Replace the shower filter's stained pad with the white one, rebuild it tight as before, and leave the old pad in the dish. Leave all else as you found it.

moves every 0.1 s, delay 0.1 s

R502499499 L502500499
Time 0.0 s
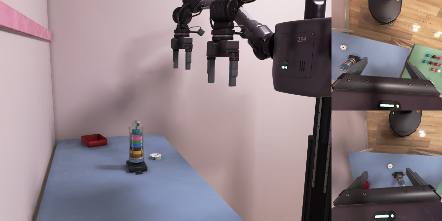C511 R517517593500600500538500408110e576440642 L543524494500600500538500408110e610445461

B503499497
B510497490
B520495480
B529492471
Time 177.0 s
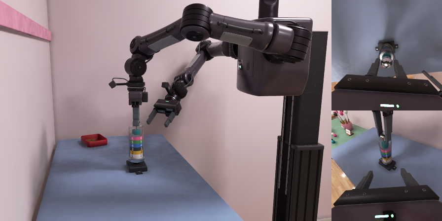C511 R491575575455558431416500555080e556497680 L472568546500600500486500599040e525477497

L501499499500447500500e500501503
L502499499500446501500e500500502
L502499499500446500500e500501503
L502499499500447500500e499503505
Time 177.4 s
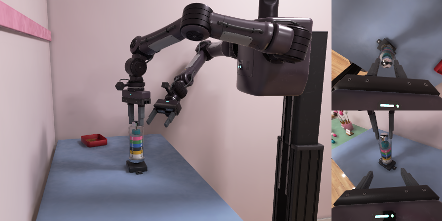C511 R491575575455558431416500554080e556497680 L472568546500600500418500557040e525477497

L501500499500447500500e500501503
L501500499500447500500e500501503
L502499499500447500500e499504503
L502499499500447500500e500502502
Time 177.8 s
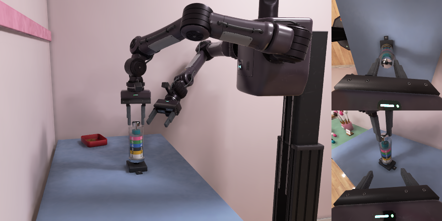C511 R491575575455558431416500554080e556497680 L472568546500600500402500479040e525477497

L502499498500447500500e500500503
L502499499500447500500e500500504
L501499499500447500500e499504504
L501499499500447500500e499504504
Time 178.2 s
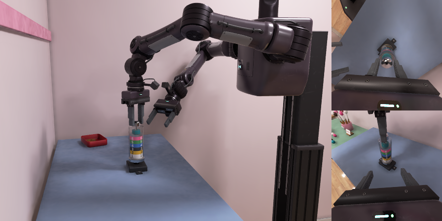C511 R491575575455558431416500554080e556497680 L472568546500600500449500414040e525477497

L502500499500450500500e499505502
L502500499500469501500
hold
hold
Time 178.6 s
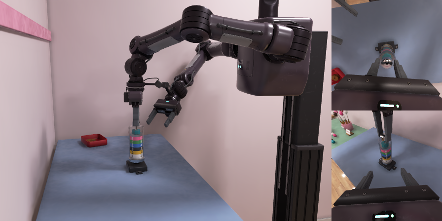C511 R491575575455558431416500555080e556497680 L472568546500600500504500400040e524478497

L502499499500500500460
hold
L501499499
hold
L501499499501504500500
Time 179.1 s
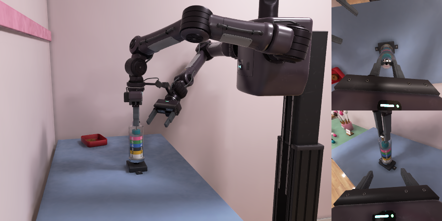C511 R491575575455558431416500554080e556497680 L472568546500600500505500400031e524478497

L501499499501522500500
L501499499500542500500e502490507
L501499499500550500500
L501499499500551500500
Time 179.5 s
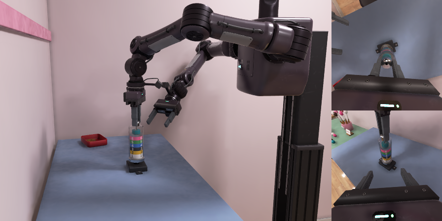C511 R491574575455558431416500554080e556497680 L472568546500600500471500404030e525476497

L501499500500552500500e504487509
L501499500500552500500
L501499500500551500500
L502499500500551500500
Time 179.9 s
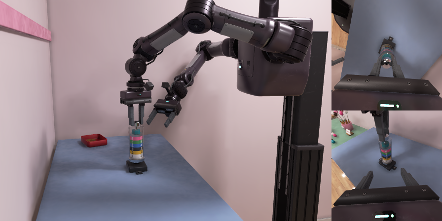C511 R491575575455558431416500554080e556497680 L472568546500600500411500454030e526470500

L502499500500552500500e500499504
L502499500500551500500e498505502
L502499500500551500500e499504502
L502499500500552500500e499503504
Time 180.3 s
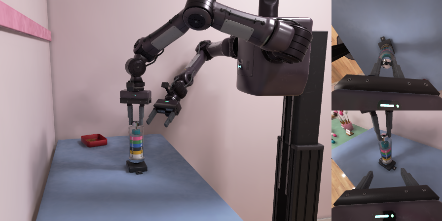C511 R491575575455558431416500554080e556497680 L472568546500600500405500530030e527468501

L503499500500552500500e500500503
L503499500500551500500e499502504
L503499500500551500500e499503503
L503499499500551500500e498504505
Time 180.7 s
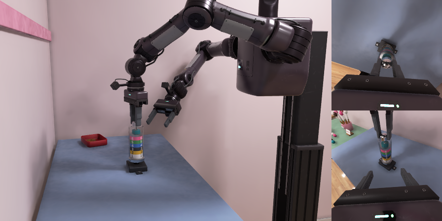C511 R491575575455558431416500555080e556497680 L472568546500600500455500589030e527468501

L503499499499552500500e499503504
L503499499499552500500e500501505
L503499499500551500500e500500505
L503499499499551500500e499503504
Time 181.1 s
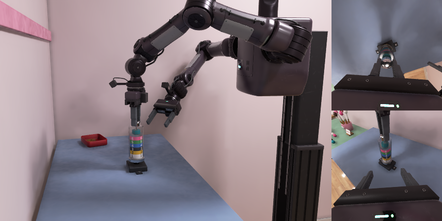C511 R491575575455558431416500555080e556497680 L472568546500600501542500591030e527467501

L503499498499552500500e499504503
L503499498500548500500e499503503
L503499498500529500500
L502499498500510500500
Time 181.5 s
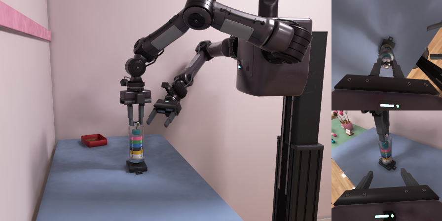C511 R491575575455558431416500555080e556497680 L472568547500600500589500545030e527468501

hold
hold
L502499498499512500500
L502499498499525500500e499503503
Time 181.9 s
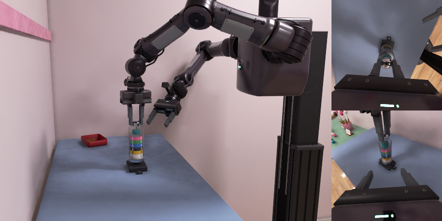C511 R491575575455558431416500555080e556497680 L472568547500600501593500537030e527467501

L502499498500530500500
L502499498500531500500e499504502
L502499499500532500500
L502499500500532500500e499503503
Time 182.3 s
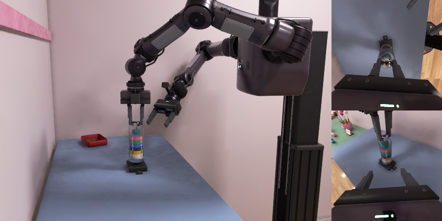C511 R491575575455558431416500554080e556497680 L472568546500600500600500497032e527468501

L502499500500531500500
L502499499500528500500
L502499499500519500500
hold
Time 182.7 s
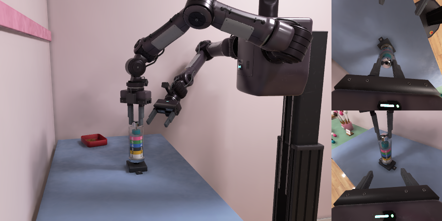C511 R491575575455557431416500554080e556497680 L472568546500600500589500454031e528467502

hold
L502499499500501500525
hold
hold
hold
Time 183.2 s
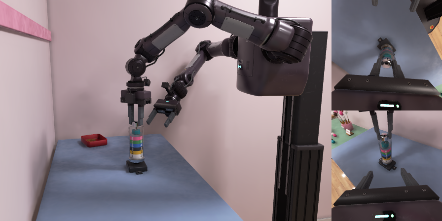C511 R491575575455558431416500554080e556497680 L472568546500600500586500449031e528466502

hold
hold
L501499498
L501494498
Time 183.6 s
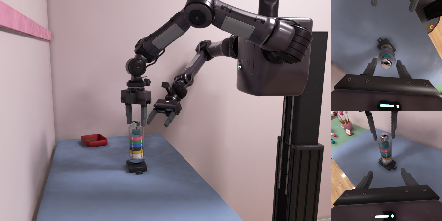C511 R491575575455558431416500555080e556497680 L472568546500600500585500448056e528466502

L502487499
L503475498
L503465496
L507463490
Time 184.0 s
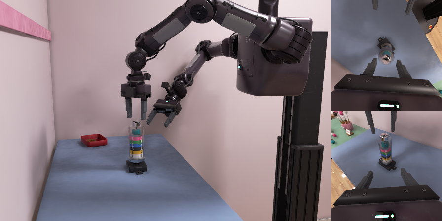C511 R491575575455558431416500554080e556497680 L472558546500600500585500448056e530460501

L513466482
L518471472
L522476465
L523480464
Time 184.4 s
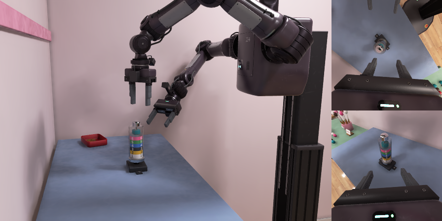C511 R491575575455557431416500554080e556497680 L478546537500600500585500448056e535452493

L521484469
L515489478
L509493487
L505497494
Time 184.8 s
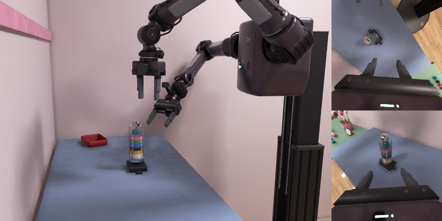C511 R491574575455558431416500554080e556497680 L486540525499600500585501448056e543446480

hold
hold
hold
hold
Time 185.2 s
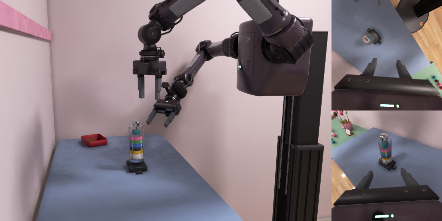C511 R491575575455558431416500555080e556497680 L486540524500600500585500448056e544445478

hold
L501499499
hold
hold
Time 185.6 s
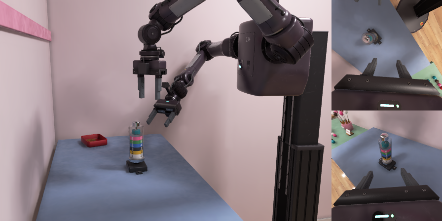C511 R491575575455558431416500554080e556497680 L486539524500600500585500448056e544445478

hold
hold
hold
hold
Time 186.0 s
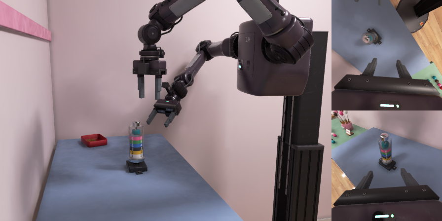C511 R491575575455558431416500554080e556497680 L486539524500600500585500448056e544445478

done
